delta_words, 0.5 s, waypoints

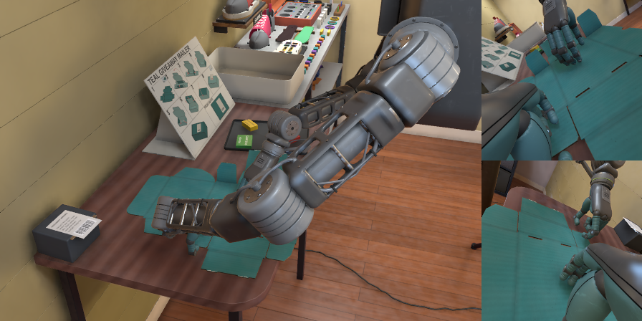R 43 877 1170, 0 100 -1, -73 -1 -69, 73, tips 15 3 124, 21 91 125, 4 91 125, -12 91 122. L -120 891 1011, 2 99 10, -26 10 -96, 26, tips 16 -18 106, 16 -76 107, 6 -43 74, -10 -40 66. Base. Camera 1741, -1 54 84, 100 2 0

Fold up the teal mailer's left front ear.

R down 23 away 1 tipaway 0 close 1t500501500i500500500m500500500r500501500 L right 0 tipaway 0 open 2t500502500i500499500m500500500r500500500 B500500500
